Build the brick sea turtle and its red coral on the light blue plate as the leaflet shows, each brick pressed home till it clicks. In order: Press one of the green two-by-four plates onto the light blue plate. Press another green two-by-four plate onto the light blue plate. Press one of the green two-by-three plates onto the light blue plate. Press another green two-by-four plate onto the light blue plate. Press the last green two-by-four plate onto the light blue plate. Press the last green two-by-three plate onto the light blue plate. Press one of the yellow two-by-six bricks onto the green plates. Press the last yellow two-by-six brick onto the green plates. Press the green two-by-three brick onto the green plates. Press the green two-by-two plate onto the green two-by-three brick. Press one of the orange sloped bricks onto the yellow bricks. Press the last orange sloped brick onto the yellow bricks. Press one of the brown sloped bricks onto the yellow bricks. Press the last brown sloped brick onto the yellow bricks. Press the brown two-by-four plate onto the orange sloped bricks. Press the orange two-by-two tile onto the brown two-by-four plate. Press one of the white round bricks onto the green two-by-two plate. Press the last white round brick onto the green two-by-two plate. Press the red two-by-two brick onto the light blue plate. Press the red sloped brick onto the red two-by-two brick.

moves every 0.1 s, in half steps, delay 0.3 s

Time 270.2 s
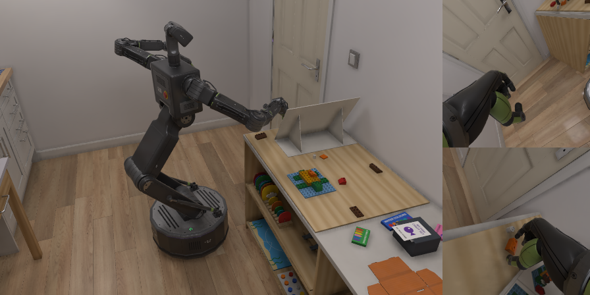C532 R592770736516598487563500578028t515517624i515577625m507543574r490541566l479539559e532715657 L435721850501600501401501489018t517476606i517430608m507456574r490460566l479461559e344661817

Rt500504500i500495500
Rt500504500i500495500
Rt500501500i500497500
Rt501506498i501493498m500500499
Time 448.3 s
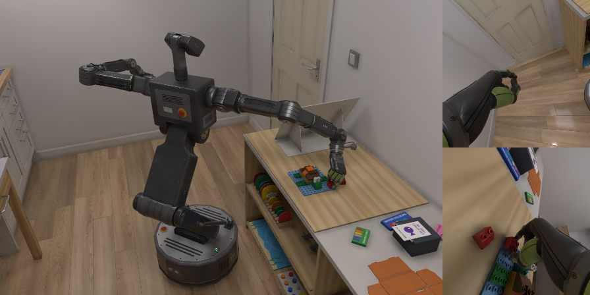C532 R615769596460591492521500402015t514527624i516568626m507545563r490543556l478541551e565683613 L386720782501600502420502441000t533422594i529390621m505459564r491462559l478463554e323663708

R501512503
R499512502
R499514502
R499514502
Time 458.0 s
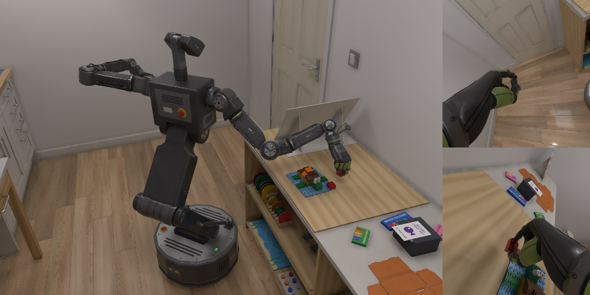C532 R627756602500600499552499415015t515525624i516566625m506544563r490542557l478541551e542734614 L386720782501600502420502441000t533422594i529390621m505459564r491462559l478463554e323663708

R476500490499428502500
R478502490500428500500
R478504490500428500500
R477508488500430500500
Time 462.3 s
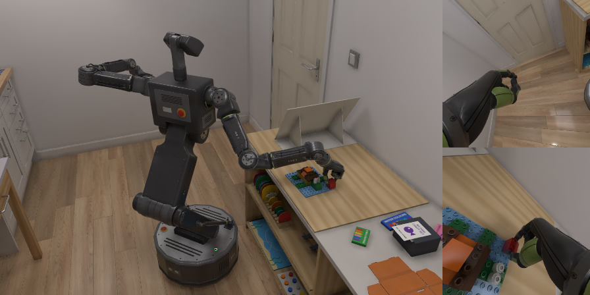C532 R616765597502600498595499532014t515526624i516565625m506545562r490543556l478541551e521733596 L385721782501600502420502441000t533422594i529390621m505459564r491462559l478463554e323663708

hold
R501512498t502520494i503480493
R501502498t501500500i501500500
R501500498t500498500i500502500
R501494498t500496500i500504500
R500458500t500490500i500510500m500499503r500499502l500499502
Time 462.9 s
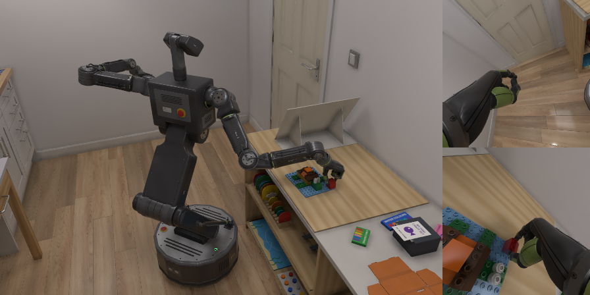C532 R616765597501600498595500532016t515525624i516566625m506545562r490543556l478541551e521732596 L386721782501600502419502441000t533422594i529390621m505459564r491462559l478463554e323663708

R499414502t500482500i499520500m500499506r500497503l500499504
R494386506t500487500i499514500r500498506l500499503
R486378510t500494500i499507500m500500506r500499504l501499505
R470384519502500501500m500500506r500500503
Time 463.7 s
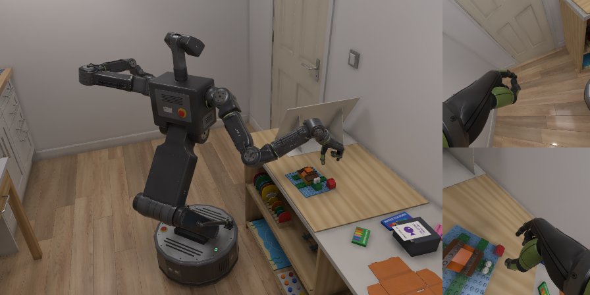C532 R609733600501600499595500532040t515509624i515584625m506544573r490540562l479539558e523723590 L386720782500600502420502441000t533422594i529390621m505459564r491462559l478463554e323663708

R454520522r500500502
R481518512
R496508505
hold
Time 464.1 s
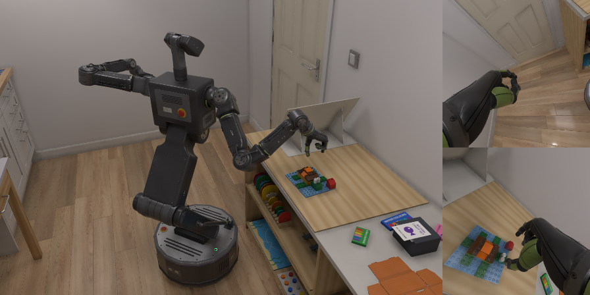C532 R593731606501600498595500532040t515509624i515584625m506544574r490540565l479539560e513729590 L386721782501600502420502441000t533422594i529390621m505459564r491462559l478463554e323663708

hold
hold
hold
hold
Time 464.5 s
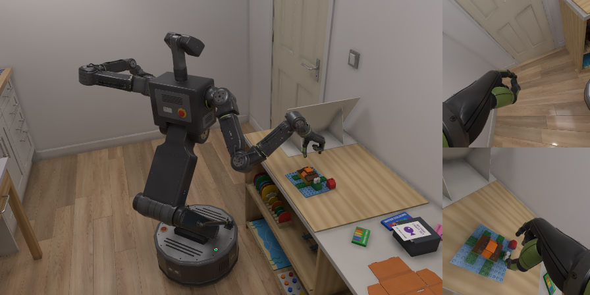C532 R593733607500600499595500532040t515509624i515584625m506544574r490540566l479539560e512729590 L386721782501600502420502441000t533422594i529390621m505459564r491462559l478463554e323663708

R502500501
hold
hold
hold
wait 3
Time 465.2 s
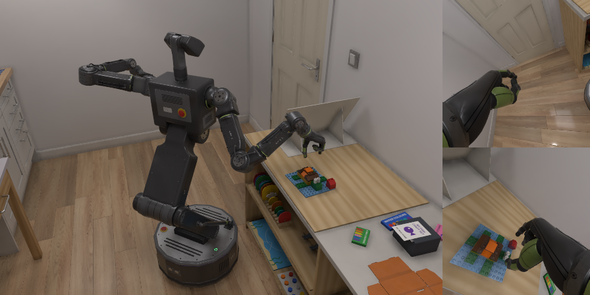C532 R593733606500600499595500532040t515509624i515584625m506544574r490540566l479539560e512729590 L386720782501600502420502441000t533422594i529390621m505459564r491462559l478463554e323663708

hold
hold
hold
hold
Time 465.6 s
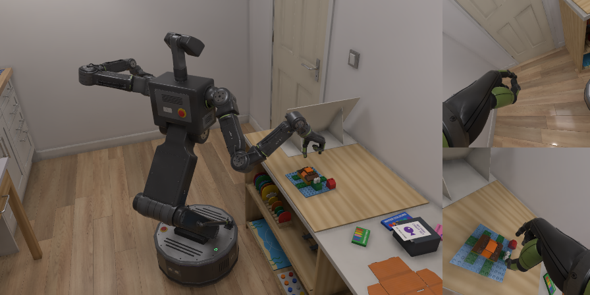C532 R593733606500600499595500532040t515509624i515584625m506544574r490540566l479539560e512729590 L386720782501600502420502441000t533422594i529390621m505459564r491462559l478463554e323663708

hold
hold
hold
hold
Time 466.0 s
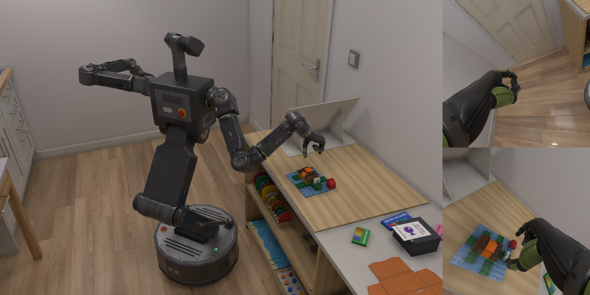C532 R593733606500600499595500532040t515509624i515584625m506544574r490540566l479539560e512729590 L386720782501600502420502441000t533422594i529390621m505459564r491462559l478463554e323663708

done
